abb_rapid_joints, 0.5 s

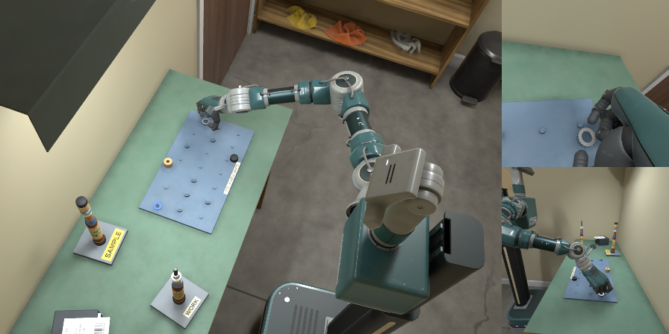R joints 59 75 -77 86 51 -44 75, 577 -475 31, 15 18 -97, 75 -66 -1, 22, tips 16 21 106, 16 73 108, 7 43 74, -10 40 66, -21 39 60. Torso joints 651. Camera 335 460 1332, 3 -52 -85, -97 -22 10
MoveAbsJ [59.0,74.7,-77.2,85.7,51.3,-43.6,74.8], vmax, fine, tool0;
g_MoveTo 22.4;
Set_thumb [16.2,20.7,106.3];
Set_index [16.5,73.0,107.9];
Set_middle [6.6,43.2,73.7];
Set_ring [-9.6,40.2,65.9];
Set_little [-21.2,38.7,59.5];
Set_torso [651.4];

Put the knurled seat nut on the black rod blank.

MoveAbsJ [57.7,73.5,-77.5,82.0,52.0,-40.7,73.2], vmax, fine, tool0;
g_MoveTo 19.6;
Set_thumb [17.2,23.7,106.3];
Set_index [17.5,70.0,107.9];
Set_middle [6.7,43.6,73.0];
Set_ring [-9.7,40.5,65.4];
Set_little [-21.0,38.7,59.6];
